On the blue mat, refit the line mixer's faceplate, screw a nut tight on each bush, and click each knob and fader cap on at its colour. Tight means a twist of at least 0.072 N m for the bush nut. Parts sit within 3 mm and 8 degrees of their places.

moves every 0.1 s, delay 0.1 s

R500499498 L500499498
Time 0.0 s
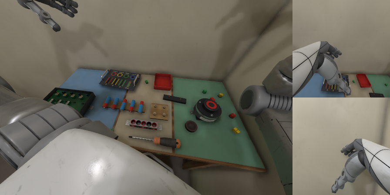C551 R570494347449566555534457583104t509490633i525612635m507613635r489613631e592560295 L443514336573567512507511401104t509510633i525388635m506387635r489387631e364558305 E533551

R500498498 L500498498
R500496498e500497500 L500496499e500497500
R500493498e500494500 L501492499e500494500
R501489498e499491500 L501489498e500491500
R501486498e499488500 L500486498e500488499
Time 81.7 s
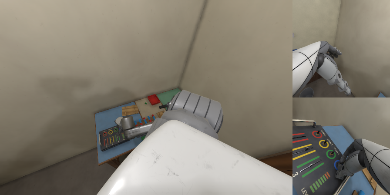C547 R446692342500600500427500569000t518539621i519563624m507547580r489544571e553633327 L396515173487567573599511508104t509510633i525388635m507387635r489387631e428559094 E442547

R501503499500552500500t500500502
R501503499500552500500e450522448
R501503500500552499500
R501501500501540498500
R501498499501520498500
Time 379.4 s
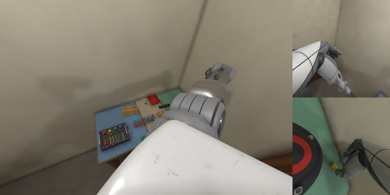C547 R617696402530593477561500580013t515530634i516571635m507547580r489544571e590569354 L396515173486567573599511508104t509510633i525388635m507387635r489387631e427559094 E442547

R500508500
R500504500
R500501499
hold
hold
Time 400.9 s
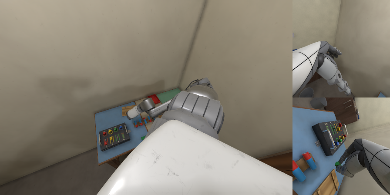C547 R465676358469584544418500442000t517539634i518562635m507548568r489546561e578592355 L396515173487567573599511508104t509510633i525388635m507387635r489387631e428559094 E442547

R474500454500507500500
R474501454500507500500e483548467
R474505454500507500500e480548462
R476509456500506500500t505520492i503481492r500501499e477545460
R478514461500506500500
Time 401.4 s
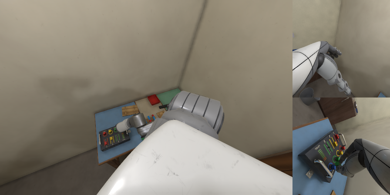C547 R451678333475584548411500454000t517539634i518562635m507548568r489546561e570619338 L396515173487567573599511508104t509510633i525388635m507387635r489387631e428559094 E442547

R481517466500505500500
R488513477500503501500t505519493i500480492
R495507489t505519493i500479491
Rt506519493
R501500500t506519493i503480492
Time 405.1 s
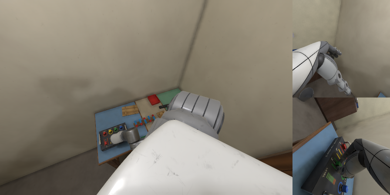C547 R444689321479584550408500461003t517538633i517566635m507548568r489547560e562634318 L396515173487567573599511508104t509510633i525388635m507387635r489387631e428559094 E442547

Rt499495501m500499508r500497507
Ri500501501m500500506r500497507
Rm500500503r500499506
R501498500m500500502r500500505
R501497500m500500502
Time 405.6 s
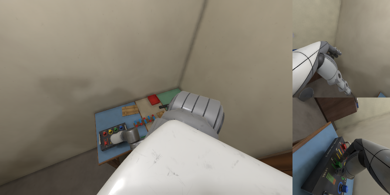C547 R444689321479584550408500461010t515532634i517570636m507548574r489543569e562634318 L396515173487567573599511508104t509510633i525388635m507387635r489387631e428559094 E442547

R501496501m500500502
R501494501m500500502
R501492501m500500502
R502492502m500500502
Rm500500502
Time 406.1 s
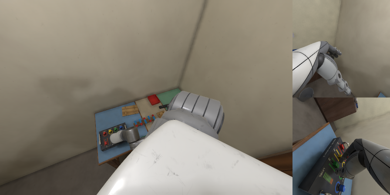C547 R444686321479584550408500461010t515532634i517569636m507547578r489544571e562634319 L396515173487567573599511508104t509510633i525388635m506387635r489387631e428559094 E442547

Rm500500502
hold
R501499500
R501499500497500499500t500503500i500496500
R500499502491500496500t501505500i501493500
R499498504485500494500t501505500i501493500
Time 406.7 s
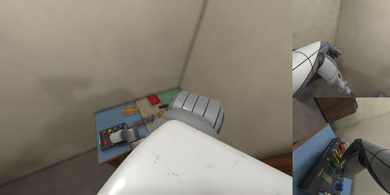C547 R444685321479585549408500461009t516533634i517568636m507547580r489544571e561633321 L396515173487567573599511508104t509510633i525388635m507387635r489387631e428559094 E442547

R499497504482500493500t501505500i501493500
R500498504482500493500t501504500i501493500
R499498504482500493500t501504500i501493499
R499498504482500493500t501504500i500495499
R500499504482500493500t501504500
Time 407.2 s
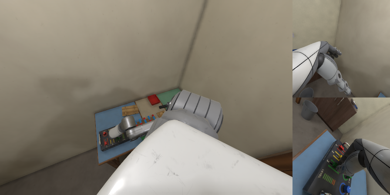C547 R443685321491597521408500461000t517540634i518557636m507547580r489544571e555626338 L396515173487567573599511508104t509510633i525388635m507387635r489387631e428559094 E442547

R500499504484500494500t501505500i500499500
R500500502491500496500t500505498i501494498
R501502501497500499500t501513495i502486495m500500497r500500497
R502504500t501505498i501495498
R502504500t500504499i500499500m500500496r500500497
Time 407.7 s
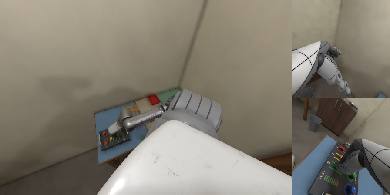C547 R443685321500600500408500461000t517542635i518554635m507547579r489544570e550619348 L396515173487567573599511508104t509510633i525388635m507387635r489387631e428559094 E442547

R501506500m500500498
R501508500t501504499i500501500m500500501r500501500
R502510500t502510497i502492497r500500501
R503512501m500500501
R504514500t501512497
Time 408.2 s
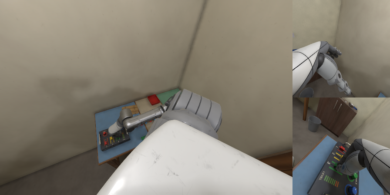C547 R442686322499600500408499461000t517540635i519552634m507547577r489544568e550620348 L396515173487567573599511508104t509510633i525388635m507387635r489387631e428559095 E442547

R504515500t501512497i500494498m500500499r500500499
R505515500
R505515501t502513496
Rt502513496
Rt502513496
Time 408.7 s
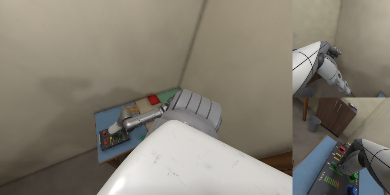C547 R442687322498600499408498461000t517539635i519551634m507547576r489544567e549620348 L396516173486567573599511508104t509510633i525388635m507387635r489387631e428559095 E442547

Rt502513497
R504518501t502513497
R504520501t502513496
R505522502t502513496
R499501502500500500500t502513496
Rt502514496
Rt501512497
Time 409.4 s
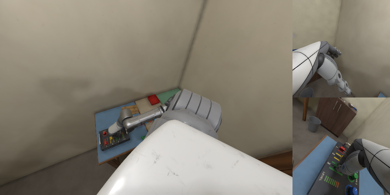C547 R442686322499600499408498461000t517540635i519551634m507547576r489544567e549620349 L396515173486567573599511508104t509510633i525388635m506387635r489387631e427559095 E442547

Rt501512497
Rt501512497
Rt501512497
Rt501512496 L501500501
R500499500t500506498i500499500r500500501
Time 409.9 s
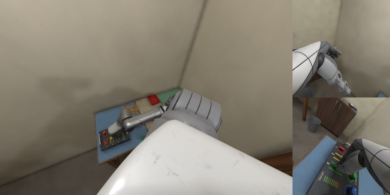C547 R442686322498600499408498461000t517540636i518552635m507547576r489544567e549620348 L396515173486567573599511508104t509510633i525388635m506387635r489387631e428559094 E442547

R501495500t498490500i498517503m500500502r500500502
R501489500t496477499i498531501m500500504r500500503
R501484500t496474499i498533500r500500503
R501472502t497482499
R501460506i500510498
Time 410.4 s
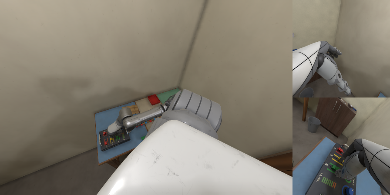C547 R442682321498600499408498461025t514521635i516578637m507547580r489544570e550618349 L396515173487567573599511508104t509510633i525388635m507387635r489387631e428559094 E442547

R500462519
R497474534i500501500
R495484545
R494488551
R496492537
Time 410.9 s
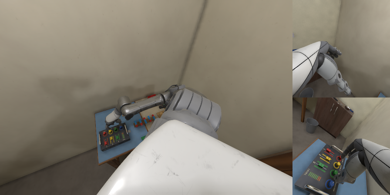C547 R440666335498600500408498461038t512513634i516588635m507547580r489544571e549605361 L396515173487567573599511508104t509510633i525388635m507387635r489387631e428559094 E442547

R499496515
R501498502
hold
hold
hold
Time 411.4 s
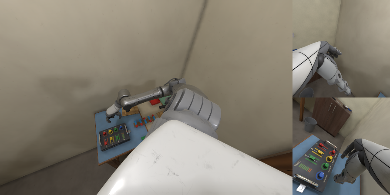C547 R439664344498600499408498461038t512513634i516588635m507547580r489544571e548599365 L396515173486567573599511508104t509510633i525388635m507387635r489387631e428559094 E442547

hold
R501501499
hold
hold
hold
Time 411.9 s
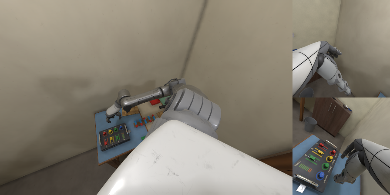C547 R439664344498600499408498461038t512513634i516588635m507547580r489544571e548600365 L396515173487567573599511508104t509510633i525388635m507387635r489387631e428559094 E442547

hold
hold
hold
hold
hold
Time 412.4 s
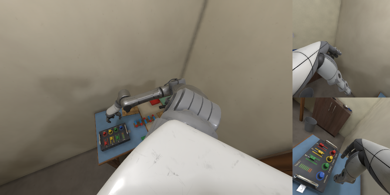C547 R439664344498600499408498461038t512513634i516588635m507547580r489544571e548600365 L396515173487567573599511508104t509510633i525388635m507387635r489387631e428559094 E442547

hold
hold
hold
hold
hold
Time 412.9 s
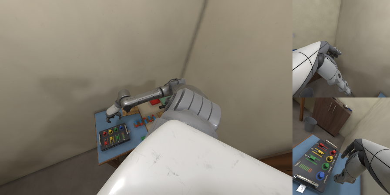C547 R439664344498600499408498461038t512513634i516588635m507547580r489544571e548600365 L396515173487567573599511508104t509510633i525388635m507387635r489387631e428559094 E442547

done
